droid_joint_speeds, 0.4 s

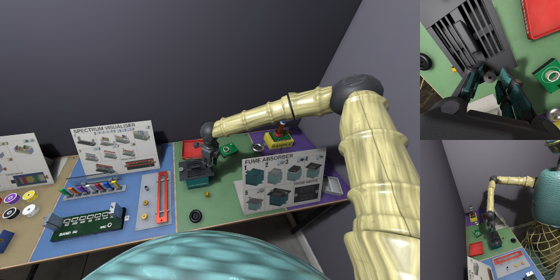R joints 99 18 58 105 -88 -59 -157, 644 59 134, 0 0 -100, 88 -47 0, 36. Torso joints 830. Base. Head 6 46. Camera 130 8 848, 69 7 -72, 10 -99 0

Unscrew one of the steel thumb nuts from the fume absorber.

[-0.01, 0.00, 0.00, 0.00, -0.01, 0.01, 1.10, 0.68, 0.004, 0.000, 0.000, 0.000, 0.00, 0.00]
